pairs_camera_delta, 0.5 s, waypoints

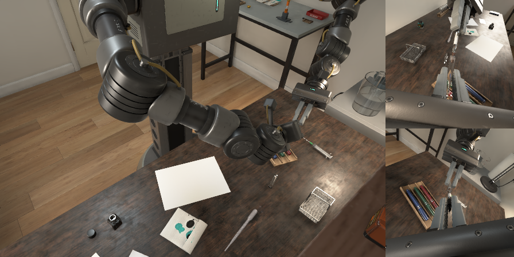R 277 0 748, 57 -17 80, 76 -26 -60, 9. L 343 -28 834, -51 84 -21, -80 -36 49, 11. Base. Camera 707, 0 -71 -71

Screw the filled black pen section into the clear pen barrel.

R: position x=+0 y=+0 z=+0 grip=-9 | L: position x=-7 y=+2 z=-11 rotation rx=+0.0 ry=+0.0 rz=+0.0 grip=-11 | base forward=+0 left=+0 turn_left=+0.0
